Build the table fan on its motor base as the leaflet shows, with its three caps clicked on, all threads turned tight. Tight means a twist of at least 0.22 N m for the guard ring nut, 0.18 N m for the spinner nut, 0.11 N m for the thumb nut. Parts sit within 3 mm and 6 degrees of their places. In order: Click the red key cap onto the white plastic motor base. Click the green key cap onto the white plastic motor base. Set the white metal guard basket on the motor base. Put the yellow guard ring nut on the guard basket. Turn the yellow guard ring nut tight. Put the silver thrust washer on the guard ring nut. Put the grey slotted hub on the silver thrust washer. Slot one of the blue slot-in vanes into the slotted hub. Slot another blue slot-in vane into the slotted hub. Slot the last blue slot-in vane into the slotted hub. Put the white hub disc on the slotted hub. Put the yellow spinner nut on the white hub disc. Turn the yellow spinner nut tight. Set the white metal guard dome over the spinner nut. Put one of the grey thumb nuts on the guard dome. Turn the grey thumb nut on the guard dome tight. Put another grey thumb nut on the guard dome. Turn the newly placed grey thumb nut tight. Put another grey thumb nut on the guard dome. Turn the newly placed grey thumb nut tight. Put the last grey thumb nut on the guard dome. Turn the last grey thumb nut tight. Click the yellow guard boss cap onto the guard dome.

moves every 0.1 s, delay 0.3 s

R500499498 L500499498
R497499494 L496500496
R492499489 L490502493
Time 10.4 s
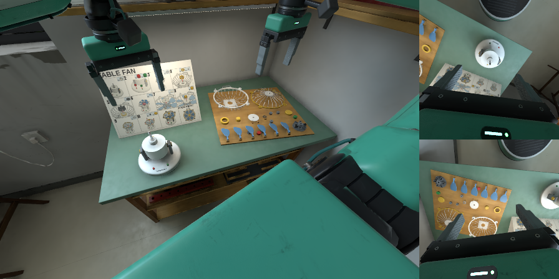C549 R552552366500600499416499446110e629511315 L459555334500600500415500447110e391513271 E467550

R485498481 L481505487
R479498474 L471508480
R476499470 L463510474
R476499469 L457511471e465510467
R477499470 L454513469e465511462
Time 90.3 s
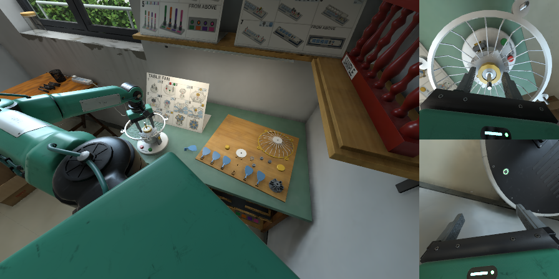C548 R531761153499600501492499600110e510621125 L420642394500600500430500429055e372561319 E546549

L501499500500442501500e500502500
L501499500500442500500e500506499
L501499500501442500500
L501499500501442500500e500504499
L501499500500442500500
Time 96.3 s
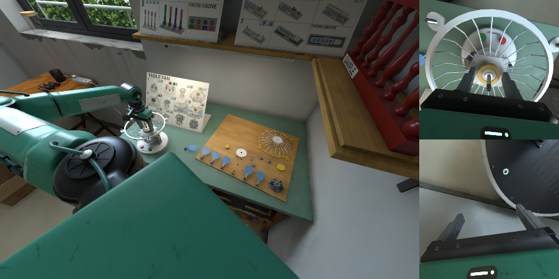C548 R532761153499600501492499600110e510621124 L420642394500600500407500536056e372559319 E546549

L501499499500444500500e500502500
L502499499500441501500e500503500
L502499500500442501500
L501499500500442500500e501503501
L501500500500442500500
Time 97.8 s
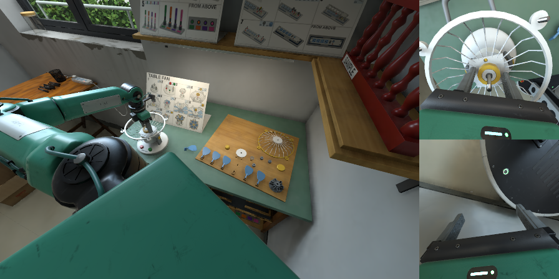C548 R531761153499600501492499600110e510621125 L420642395501600499586499449056e372564318 E546549

L500499499500442500500e499505497
L500499499500442501500
L501499499500441501500e500505499
L501499499500441500500
L500500499500442500500e500506498
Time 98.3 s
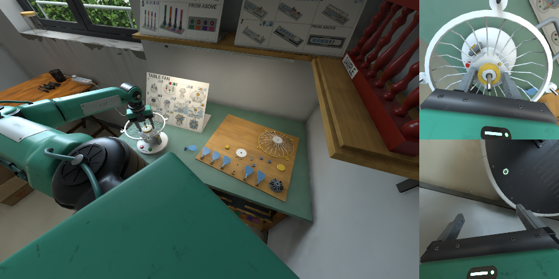C548 R532761153499600501492499600110e510621124 L420642395500600500585500553056e372565318 E546549

L500500499500442501500
L501499500500441501500e500505499
L502499499500442500500
L501499499500446500500e500506498
L501499499500462500500
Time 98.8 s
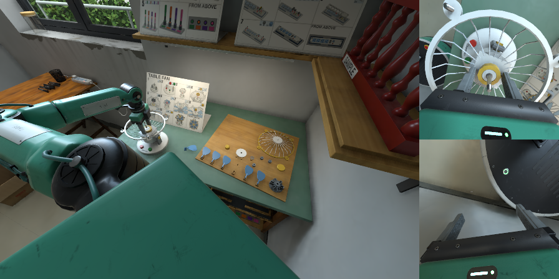C548 R532761153499600501492499600110e510621124 L420642394500600500491500600056e372568317 E546549

L501499500500481500460
L501499500500493500460
L501499500500498500460
L501499500500500500490
L501499500500504500490
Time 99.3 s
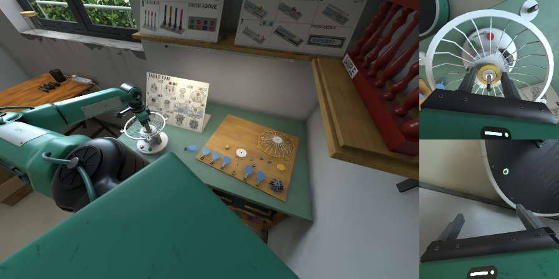C548 R532761153499600501492499600110e510621125 L420642394500600500437500578045e372569316 E546549

L501499500500525500490e500500500
L501499500500547500500
L501499500500557500500e500497501
L501499500500559500500
L501499500500559500500e500497501
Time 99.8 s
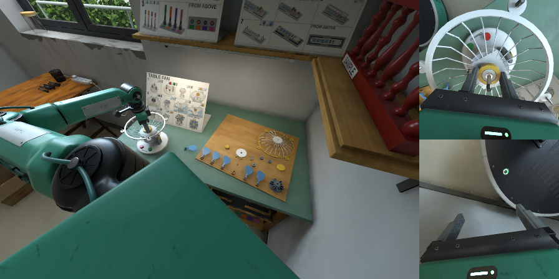C548 R532761153499600501492499600110e510621125 L420642394500600500469500595045e372568317 E546549

L501499500500559500500
L501499500500559500500e500497501
L501499500500559500500
L501499500500559499500e500496501
L501499500500559500500e500497501
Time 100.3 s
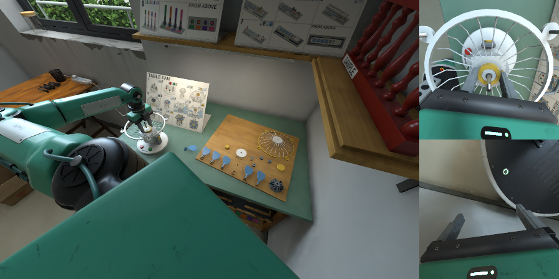C548 R531761153499600501492499600110e510621125 L420642394500600500571500571045e372566317 E546549

L501499500500559500500
L501499500500559499500e500496501
L501499500500559499500e500499500
L501499500500560499500
L501499499499560499500e500498500
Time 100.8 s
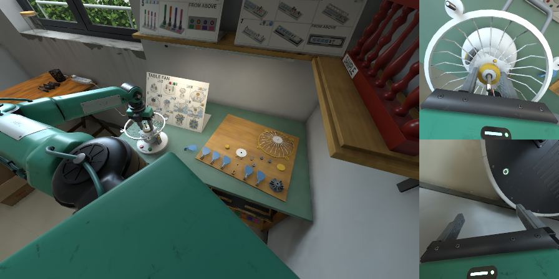C548 R531761153499600501492499600110e509621124 L420642395500600500595500469045e372563318 E546549

L501499499499559500500
L501499499499559500500e500497501
L501499499499559500500
L501499499499559500500e501499502
L501499499499559500500
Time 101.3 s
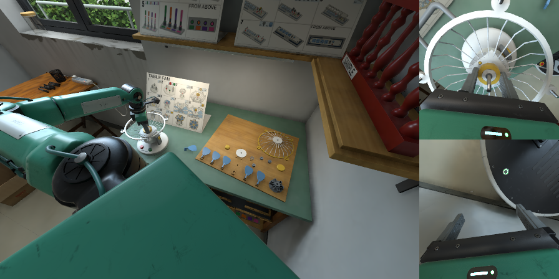C548 R531761153499600501492499600110e510621125 L420642394500600500514500401045e372562319 E546549

L500499499499559500500e500497501
L500499499499560500500
L500499500500560500500e500499500
L500499500500559500500
L500499500500559500500e500499500
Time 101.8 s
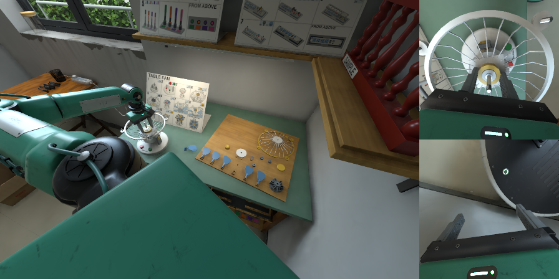C548 R532760153499600501492499600110e509620124 L420642394500600500418500443045e372560319 E546549

L500499500500556500500
L501499500500535500500
L501499500500512500500
hold
hold
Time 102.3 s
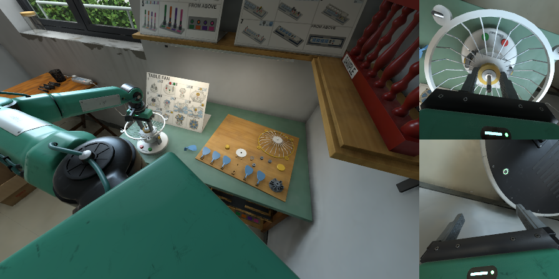C548 R531761153499600501492499600110e510621125 L420643394500600500406500535045e372559319 E546549

L501499500500500500511
hold
hold
hold
L501499499500496500500
L501499499500478500500e500504499
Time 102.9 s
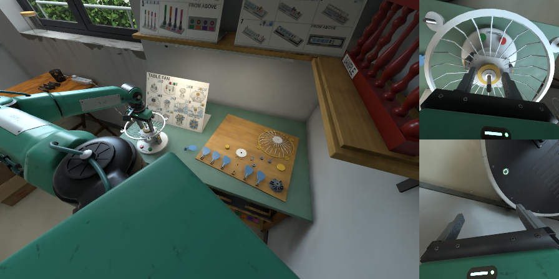C548 R531761153499600501492499600110e510621124 L420643394500600500407500536056e372559320 E546549

L501499500500458500500
L501499500500447501500e500503500
L501499499500446501500
L502499499500446500500e500505499
L501499500500446500500
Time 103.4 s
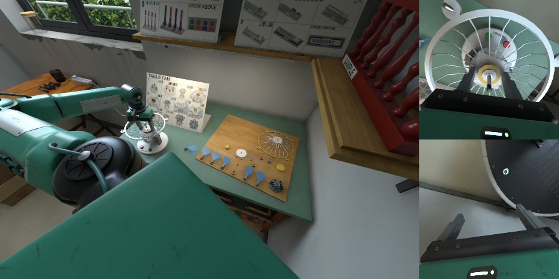C548 R531761153499600501492499600110e510621125 L420643394500600500400500495056e372560319 E546549

L501499501500446500500e500502500
L501499500500446501500
L501499500500447501500e499504498
L502499500501450500500
L501499500501464500500
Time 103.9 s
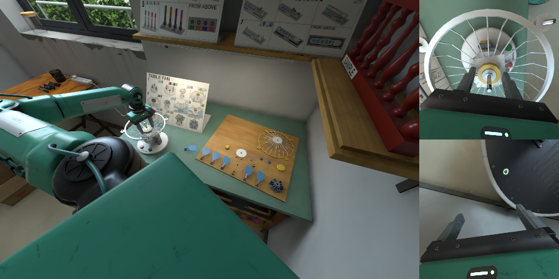C548 R532761153499600501492499600110e510621125 L420643394500600499452499412056e372561319 E546549

L501499499500482500460
L501499500500493500460
L501499500500498500460
L501499500500500500490
L501499500500504500490e501503501
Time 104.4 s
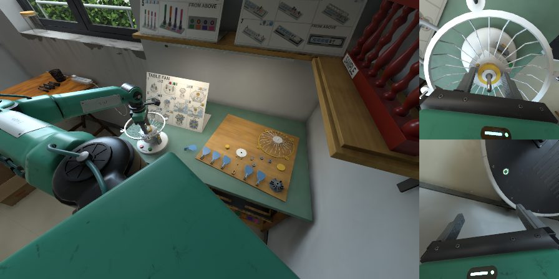C548 R532761153499600501492499600110e509621124 L420642394500600500514500401045e372561319 E546549

L501500500500521500490e500501500
L501500500500540500500e501499502
L501501499500549500500
L501502500500551500500e500497501
L500502500500551500500
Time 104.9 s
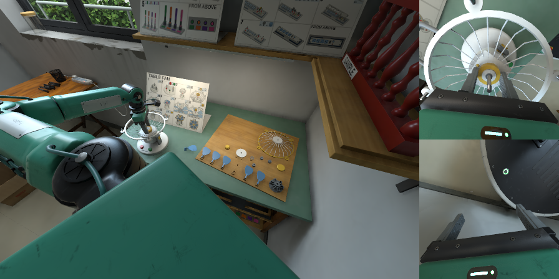C548 R531761153499600501492499600110e510621125 L420643394500600499495499400045e372562319 E546549

L500503500500551500500e500499500
L500503500500550500500
L500503500500548500500e500499500
L500503500500537500500
L501503500500524500500
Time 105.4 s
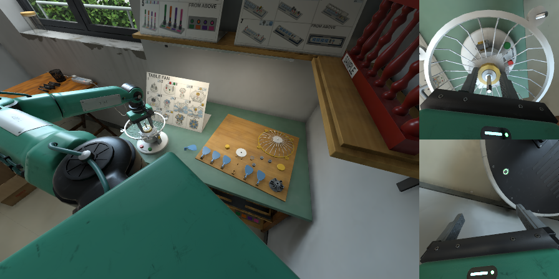C548 R531761153499600501492499600110e509621125 L420643394499600500416499446045e372560320 E546549

L501503500500518500500
L501503500500516500500e500501500
L501503500500510500500
hold
hold
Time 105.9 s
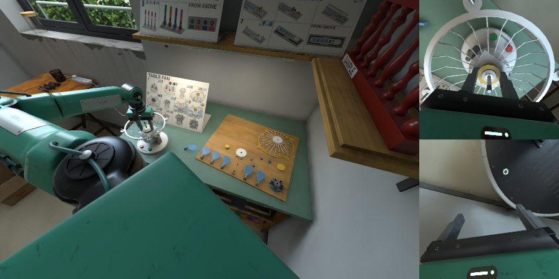C548 R531761153499600501492499600110e509621125 L420642394499600500400499498045e372559320 E546549

hold
L501501500
L501499500500501500511
hold
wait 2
L501497499
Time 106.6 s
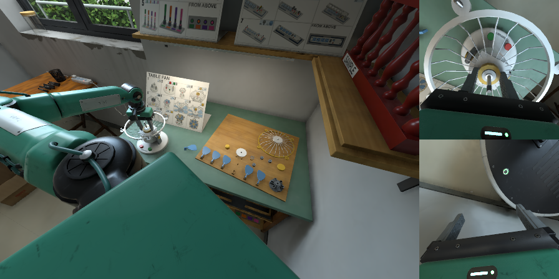C548 R531760153499600501492499600110e509620124 L420642394499600500400499504054e372559319 E546549

L501490499
L501482499
L501470499e497500493
L502461499e497501493
L509459498e499501497
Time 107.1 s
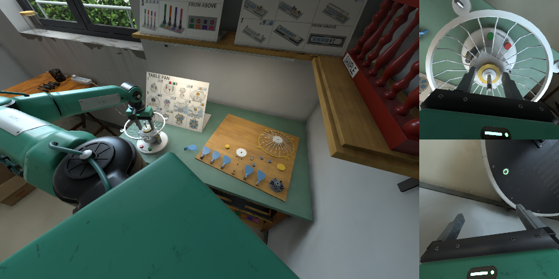C548 R532760153499600501492499600110e509620124 L420639394499600500400499504056e372558318 E546549

L519465496499501500496e502499505
L538480493499503500500e506500514
L554497490500504500495e511501524
L563505488500505500500e515498531
L563508487500506500497e519497535
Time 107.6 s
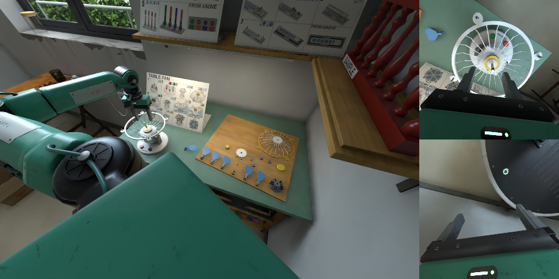C548 R532761153499600501492499600110e510621125 L426622393500600500400500505052e372559319 E546549

L562508487500506500500e522497537
L562510487500505500500
L561513488500505500500
L561516488500505499496
L560517488500505499500
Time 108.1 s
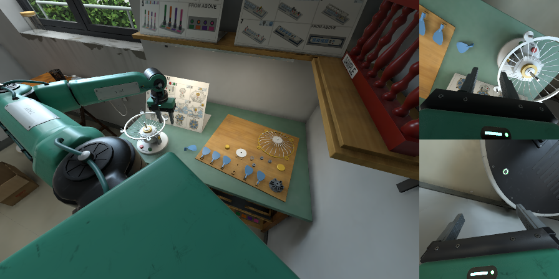C548 R531761153499600501492499600110e509621124 L458625386499600500401499515046e383558338 E546549

L560518487500506500500
L560518487500506500500
L559518487500505499496e552500537
L559518488500505499500e555502532
L559518488500505499500e559504529
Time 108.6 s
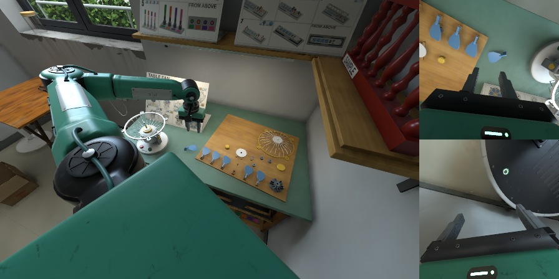C548 R531761153499600501492499600110e509621124 L491634379499600500403499525042e406558361 E546549

L559519487500505499500e559508524
L560518488501505499496
L559518487500505500500
L558518487500505500500
L558518487500506499500
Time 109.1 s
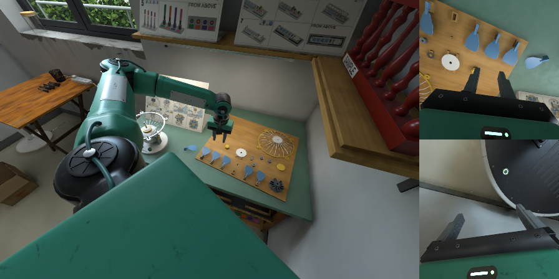C548 R531761153499600501492499600110e509621124 L522645373500600500406500534034e438561375 E546549

L556517488501505499497
L547517489501504499500e551511498
L535517492500504499500
L520516496
L508514498
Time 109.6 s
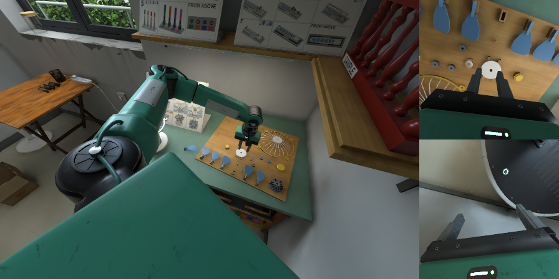C548 R531761153498600501492499600110e509621124 L553655366499600500410499543031e469568378 E546549

L501508499
L499503500
hold
hold
hold
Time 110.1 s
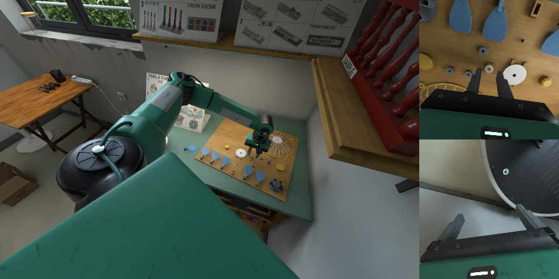C548 R531761153499600501492499600110e509621125 L561663365500600500411500545031e476572377 E546549

hold
L499498499
L498498499
L498499499
hold
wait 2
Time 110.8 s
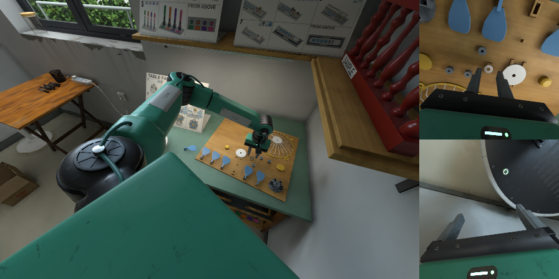C548 R531761153499600501492499600110e509621125 L561663365500600500411500545031e475572377 E546549

L500505499
L501511499
L501512499
L500510499
L499506499
L499503499
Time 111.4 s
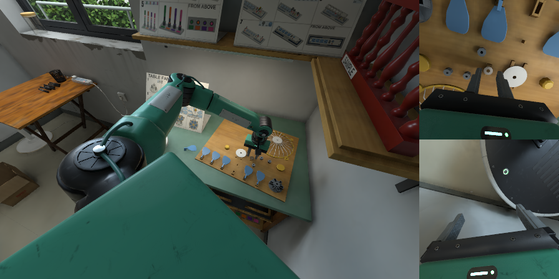C548 R531761153499600501492499600110e509621125 L561666365500600500411500545031e476574376 E546549

hold
L500499499
L500498499501500500469
hold
L500499499500500500500
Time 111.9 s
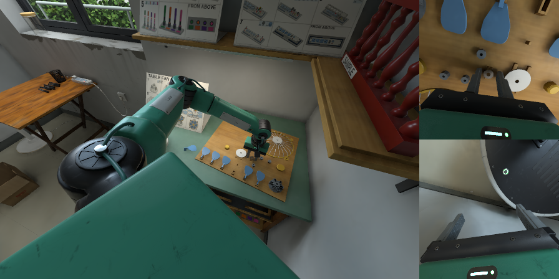C548 R531761153499600501492499600110e509621125 L561669365500600500411500545031e477575376 E546549

hold
hold
L499499500
hold
hold
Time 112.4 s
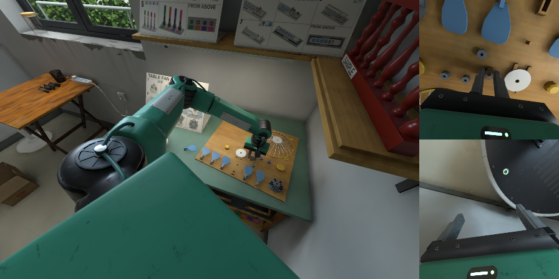C548 R531761153499600501492499600110e509621125 L561669365500600500411500545020e477575376 E546549

hold
L500491499
L498481499
L488472501500499500500
L475468504
L460471508500498500500
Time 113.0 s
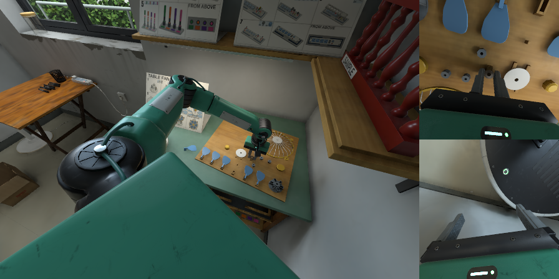C548 R531761153498600501492499600110e509621125 L561665365500600500411500545020e476573376 E546549

L447477510500497500500
L441480511500497501500e441483498
L441480511500497501500
L442479511500497501500
L441480511500497500500
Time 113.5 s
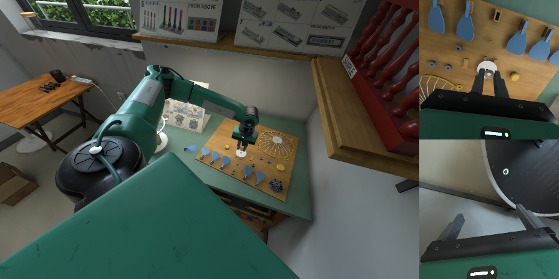C548 R531761153499600501492499600110e509621124 L538651369500600501409500542020e451564378 E546549

L441480510499497500500
L441480511500497501500
L441480511500497501500
L442480511500497501500
L442479511500496501500
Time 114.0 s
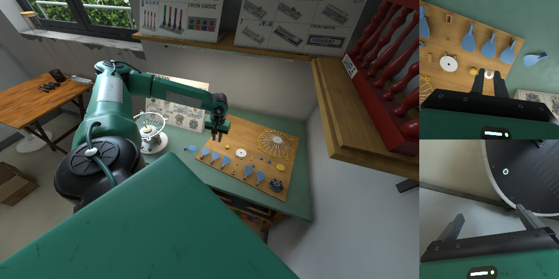C548 R531761153499600501492499600110e509621124 L507641376500600500407500536020e418559368 E546549

L442480511500496500500
L442481510500497500500e456500457
L441481510500497501500e461503457
L441482511500497501500e467505459
L441484512500497501500e471504460
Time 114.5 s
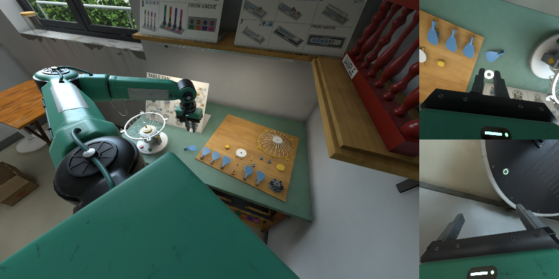C548 R531761153499600501492499600110e509621124 L475630383501600500405501530020e390557347 E546549

L441486512500497501500e475503462
L441487511500497501500e479503464
L441489511500497501500e482503466
L443490511500497500500e486501471
L452496509500497500500e491501479
